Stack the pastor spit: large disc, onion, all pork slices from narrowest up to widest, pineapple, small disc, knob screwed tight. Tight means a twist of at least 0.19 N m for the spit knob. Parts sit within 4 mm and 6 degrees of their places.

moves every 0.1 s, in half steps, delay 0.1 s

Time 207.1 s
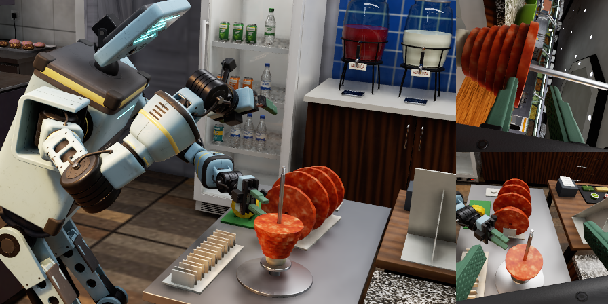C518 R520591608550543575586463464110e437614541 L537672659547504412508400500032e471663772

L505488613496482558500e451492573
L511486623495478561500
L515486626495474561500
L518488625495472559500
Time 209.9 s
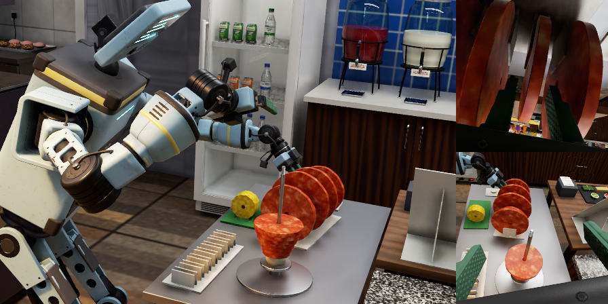C518 R520591607550543575586463464110e437614541 L580689752561571464551500586032e470650789

hold
L500500500500500500468
hold
hold
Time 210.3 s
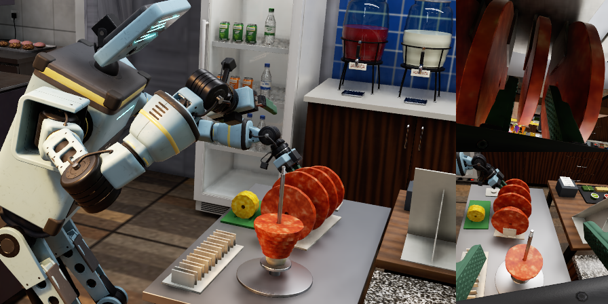C518 R520591608550543575586463464110e437614541 L580689752561571465550500586025e470651788

hold
hold
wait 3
L500470500
L500438500
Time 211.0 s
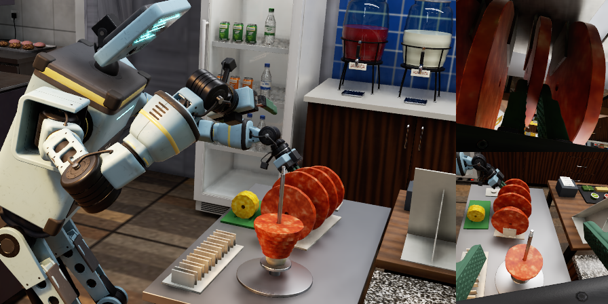C518 R520591607550543575586463464110e437614541 L580689752561571465550500586013e470651788

L503414501
L502408499500500496500
L510394493501504487500
L517382484503508477500
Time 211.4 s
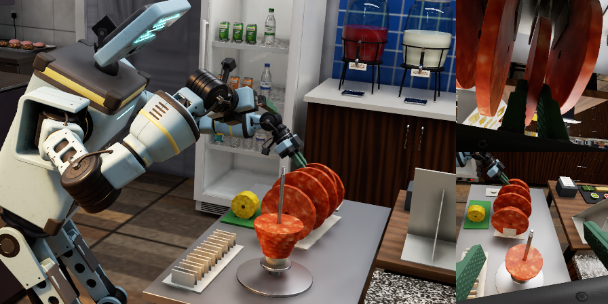C518 R520591607550543575586463464110e437614541 L580673752561571465551499586013e472645791

L513378470505514472500
L505380455505518472500
L498384438506522469500
L490390426507526466500
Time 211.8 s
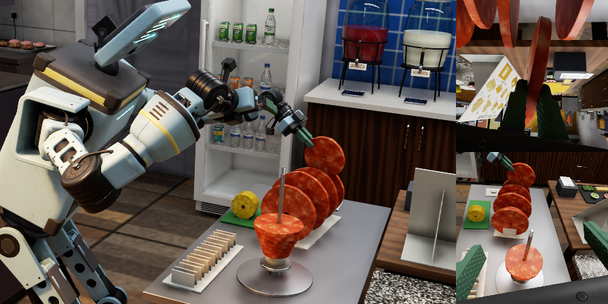C518 R520591608550543575586463464110e437614541 L583647746570560461557486581013e475639792

L481402415509528466500
L475412406510530463500
L468426399514534461500
L463436392515534459500
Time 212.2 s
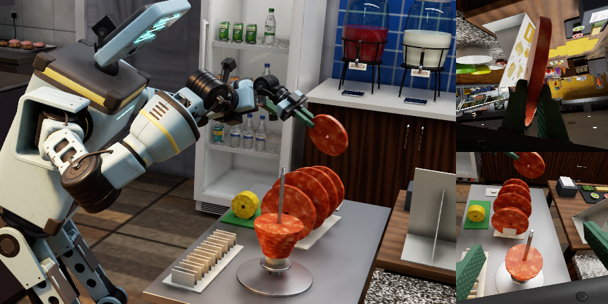C518 R520591608550543575586463464110e437614541 L579625728574544450566464566013e478636789

L458448387514534457500
L452460383515536454500
L448472383518536451500
L445484386517532449500
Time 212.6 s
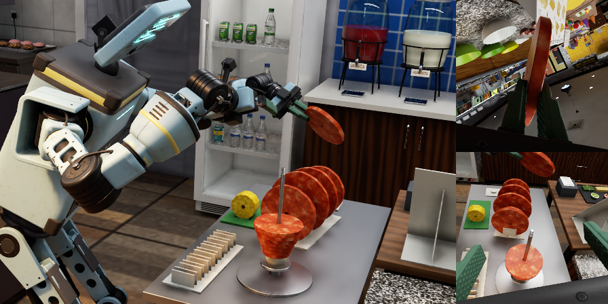C518 R520591607550543575586463464110e437614541 L570613703571528435564436542013e481637784

L445500391517530447500
L446512393518528446500
L444526394518526445500
L441538397517524447500
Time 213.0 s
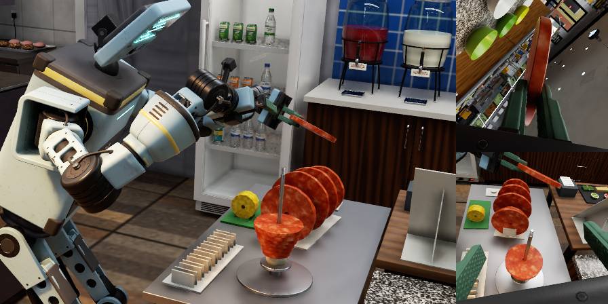C518 R520591608550543575586463464110e437614541 L558613679562511423539410518013e483642777

L439550402515522452500
L439554408513520460500
L446550425509518475500
L458536446505514487500
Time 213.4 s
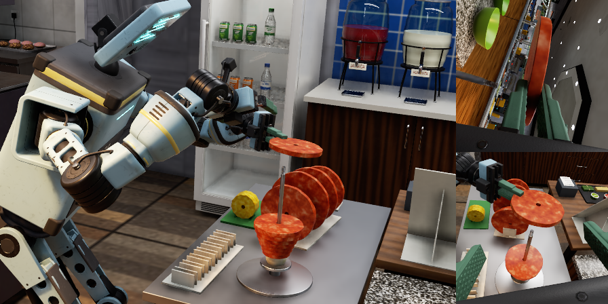C518 R520591607550543575586463464110e437614541 L545623657551501414506400503013e483649769

L477518473
L492506492
hold
hold
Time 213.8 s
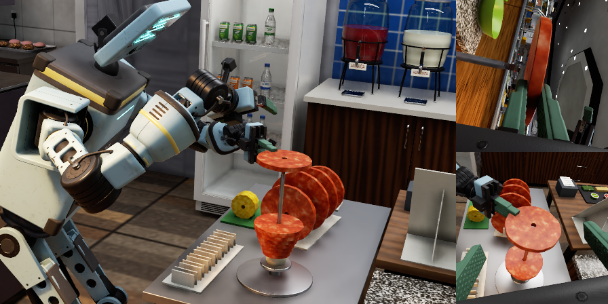C518 R520591607550543575586463464110e437614541 L540628650545500411500400500013e483651766

L500498500
hold
L500504500
L501514502
L499528503
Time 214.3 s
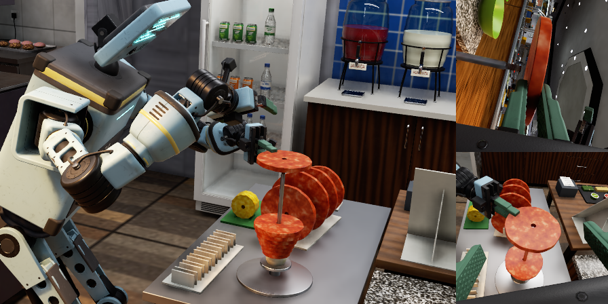C518 R520591607550543575586463464110e437614541 L540629650545500411500400500013e483652766

L498536501
L500546500
L500556500
L501574502
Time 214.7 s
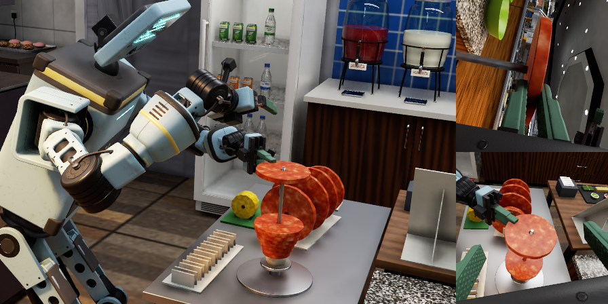C518 R520591607550543575586463464110e437614541 L540640650545500411500400500013e479656766

L500588500
L501596502
L498594501
L500580500
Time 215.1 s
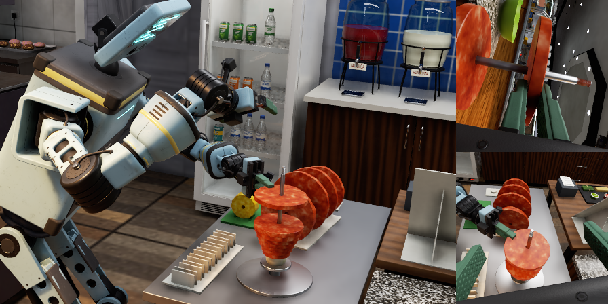C518 R520591607550543575586463464110e437614541 L540657650545500411500400500013e476660767

L498562501
L499536503500500500514
L498516501500500500508
hold
